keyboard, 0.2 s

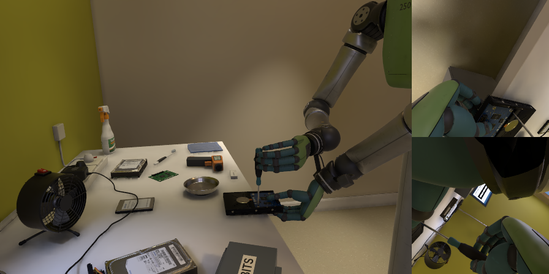R 128 234 667, -100 9 5, -5 -1 -100, 13, tips 13 30 126, 21 58 124, 4 58 123, -12 66 122, -27 70 109. L 166 369 703, -96 6 29, 0 -98 19, 11, tips 16 -30 126, 21 -57 124, 4 -55 122, -13 -52 119, -28 -62 109. Camera 373, -1 24 97, 100 4 0

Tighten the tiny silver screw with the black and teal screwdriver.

R> a1 r2 w1 q3 x13 L> x11 ring -1 0 2
